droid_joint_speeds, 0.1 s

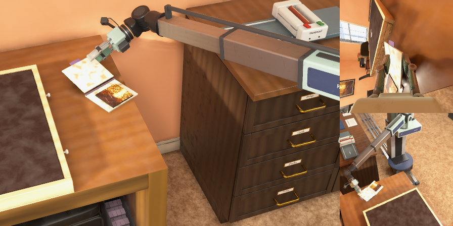R joints 64 79 257 257 67 -75 -25, 676 -807 48, 88 22 -42, -30 -44 -85, 32. Torso joints 593. Base. Camera 958 669 1087, -27 -71 -65, -94 34 2

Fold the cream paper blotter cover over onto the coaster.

[0.01, 0.06, -0.041, -0.041, 0.01, -0.02, -0.96, 0.74, 0.000, 0.000, 0.000, 0.00]
